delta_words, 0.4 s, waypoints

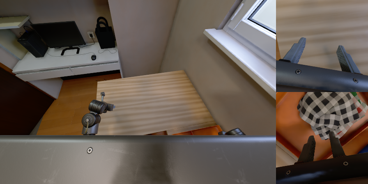R 550 729 25, 17 98 -13, -34 -7 -94, 32. L -233 698 301, 3 91 42, 98 5 -17, 70. Base. Head 0 58. Camera 844, 0 85 53, 100 0 0

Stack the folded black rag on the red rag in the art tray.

R left 14 down 16 near 33 tipaway 9 cw 19 tipleft 5 L right 0 B500500500
